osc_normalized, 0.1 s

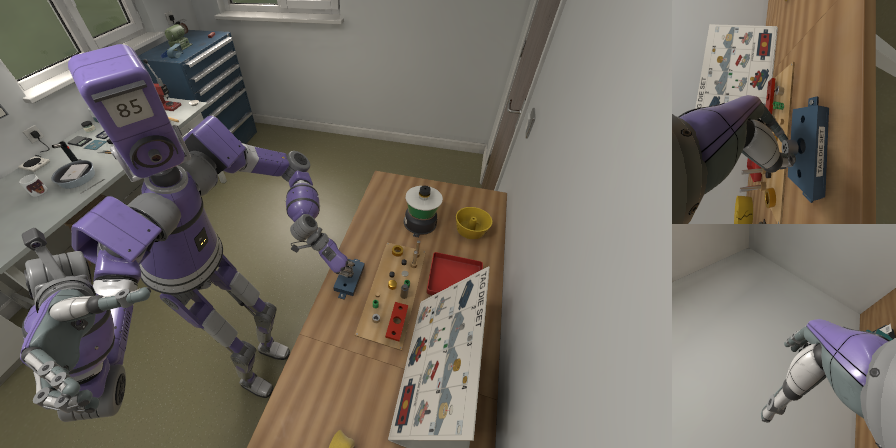R 410 -429 667, 97 20 16, 19 -98 7, 96, tips 15 -12 123, 21 106 124, 4 106 125, -13 107 122. L 468 156 49, 40 41 -82, -72 69 -1, 11, tips 15 -28 124, 15 -63 125, 6 -45 63, -10 -43 55. Base. Camera 728 -493 1009, -28 63 -72, 94 34 -7

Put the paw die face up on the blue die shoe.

[0.000, 0.000, 0.000, 0.000, 0.000, 0.000, -1.00, 0.000, 0.000, 0.000, 0.000, 0.000, 0.000, 0.000, 0.000, 0.000, 0.000, 0.000, 0.000, 0.000, 0.000, 0.000, 0.000, 0.000, 0.000, 1.00, 0.000, 0.000, 0.000, 0.000, 0.000, 0.000, 0.000, 0.000, 0.000, 0.000, 0.000, 0.000, 0.000, 0.000, 0.000]
